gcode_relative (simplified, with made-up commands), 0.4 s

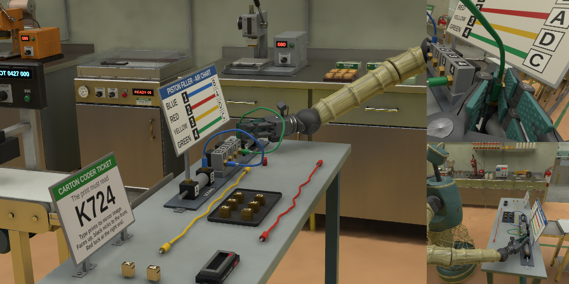R 876 -190 84, 60 80 1, 80 -60 0, 13. Camera -44 1609 617, 48 -84 -27, -87 -49 -3

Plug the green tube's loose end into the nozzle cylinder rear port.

G91 G1 X-0.3 Y0.0 Z-4.2 A0.0 B0.0 C0.0 S0.4
